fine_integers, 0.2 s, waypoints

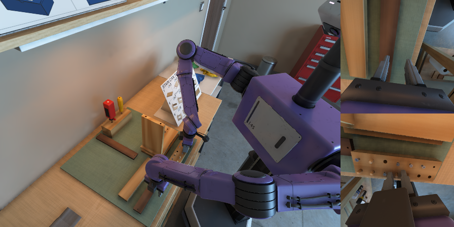R 298 -222 57, 0 0 -100, -50 -87 0, 21. L 515 -44 63, 0 0 -100, -65 76 0, 40. Base. Camera 630 267 874, -29 -65 -70, -94 32 9
29784,-22176,5668,-30325,8100,18,2122,51543,-4408,6281,-10925,29446,-27,4015,0,0,0

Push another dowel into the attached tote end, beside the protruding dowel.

29788,-22192,5655,-30326,8098,14,22,51521,-4400,6295,-10923,29445,-29,4015,0,2,2
